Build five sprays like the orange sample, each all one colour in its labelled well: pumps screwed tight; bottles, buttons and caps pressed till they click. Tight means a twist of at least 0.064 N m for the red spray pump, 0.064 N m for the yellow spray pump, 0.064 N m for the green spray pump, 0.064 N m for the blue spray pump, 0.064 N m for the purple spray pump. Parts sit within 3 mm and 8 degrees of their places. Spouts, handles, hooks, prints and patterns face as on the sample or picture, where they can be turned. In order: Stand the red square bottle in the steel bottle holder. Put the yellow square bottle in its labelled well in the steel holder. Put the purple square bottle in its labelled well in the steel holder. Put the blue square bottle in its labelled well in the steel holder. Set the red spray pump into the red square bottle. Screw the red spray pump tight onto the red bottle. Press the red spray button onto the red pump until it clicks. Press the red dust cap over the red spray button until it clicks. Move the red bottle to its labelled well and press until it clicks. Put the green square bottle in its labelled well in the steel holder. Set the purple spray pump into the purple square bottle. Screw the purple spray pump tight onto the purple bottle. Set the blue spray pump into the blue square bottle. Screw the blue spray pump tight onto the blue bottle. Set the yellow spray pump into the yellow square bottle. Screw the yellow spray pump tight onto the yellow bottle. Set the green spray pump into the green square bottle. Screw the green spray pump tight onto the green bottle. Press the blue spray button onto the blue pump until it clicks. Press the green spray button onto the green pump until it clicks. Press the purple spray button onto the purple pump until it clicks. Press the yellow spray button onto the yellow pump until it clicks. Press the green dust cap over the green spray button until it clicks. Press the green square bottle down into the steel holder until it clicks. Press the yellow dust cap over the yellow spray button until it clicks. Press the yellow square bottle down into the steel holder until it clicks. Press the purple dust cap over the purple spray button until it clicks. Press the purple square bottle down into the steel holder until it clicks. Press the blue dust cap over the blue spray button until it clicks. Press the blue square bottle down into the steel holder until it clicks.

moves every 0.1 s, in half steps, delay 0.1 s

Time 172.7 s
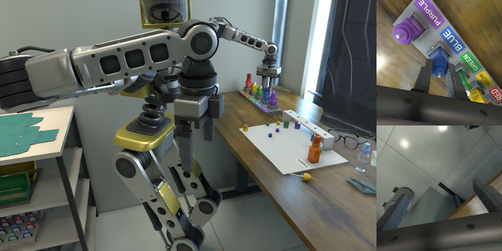C526 R502576367500600500539500592110e432534357 L599624592500600500432500573024e532543596

L500502500500606500500
L500502500500606500500
L500502500500604500500
L500502500500604500500
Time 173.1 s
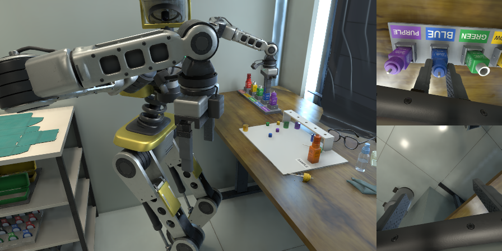C526 R502576367500600500539500592110e432534357 L599624592500600500504500600024e532543596

L500502500500606500500
L500502500500606500500e502508502
L500502500500604500500
L502502500500604500500
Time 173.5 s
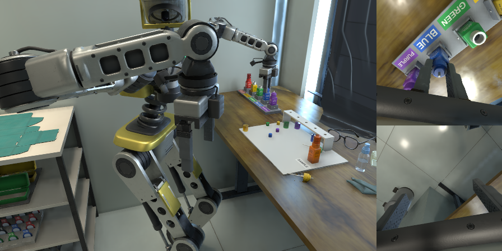C526 R502576367500600500539500592110e432534357 L599624592500600500573500568024e532543596

L500502500500604500500
L500502500500604500500
L500502500500606500500
L500502500500606500500
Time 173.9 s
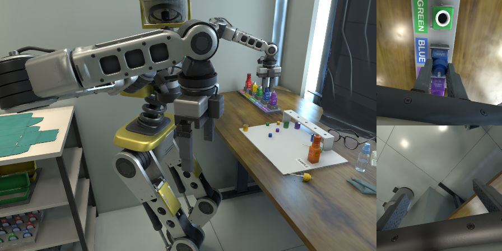C526 R502576367500600500539500592110e432534357 L599624592500600500600500496024e532543596

L500502500500604500500
L500502500500604500500
L502502500500606500500
L502502500500602500500
